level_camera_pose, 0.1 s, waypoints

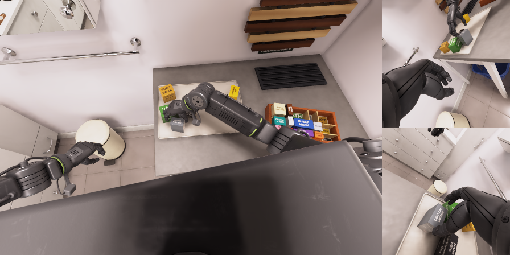R -60 624 315, 0 100 0, -99 0 17, 66, tips 12 0 104, 20 78 105, 5 78 106, -8 34 55, -18 33 50. L -331 588 149, 4 99 9, -44 10 -89, 12, tips 13 -26 105, 20 -52 105, 6 -51 105, -9 -34 56, -18 -33 50. Base. Head -12 66. Camera 729, 0 91 41, 100 0 0
R485656329500600500401500517066t500500500i500500500m500500500r500500500l500500500 L417647287504599509456510411012t500500500i500500500m500500500r500500500l500500500 B500500500 E500500

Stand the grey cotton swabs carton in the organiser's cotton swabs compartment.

R486658329500600500401500517066 Lm500500499l500501499 E501496
